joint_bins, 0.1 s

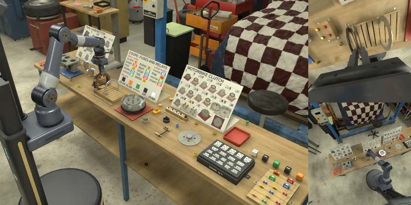R joints -12 36 76 0 69 13, 541 105 161, 0 0 -100, -1 -100 0, 14. Torso joints 528. Base. Camera -509 -1438 1099, 60 59 -55, 70 -72 0

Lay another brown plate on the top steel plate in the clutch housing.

128 128 128 128 128 128 4 128 128 128 128
